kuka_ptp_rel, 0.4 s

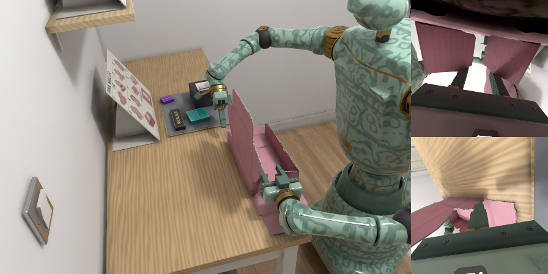R joints 96 55 -96 87 146 -64 38, 567 -210 63, 7 70 -71, -7 -71 -70, 0. L joints 36 34 -27 90 149 -82 117, 499 101 75, -2 -100 -2, 100 -2 7, 47. Torso joints 224. Base. Camera 808 840 819, -12 -79 -60, -97 22 -9

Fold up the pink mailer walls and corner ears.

R: PTP_REL {A1 0.11, A2 -3.14, A3 -3.08, A4 2.78, A5 -4.05, A6 8.29, A7 1.53}
R: GRIP(0.5)
L: PTP_REL {A1 -0.01, A2 0.01, A3 0.00, A4 0.09, A5 -0.06, A6 0.06, A7 0.03}
L: GRIP(48.6)
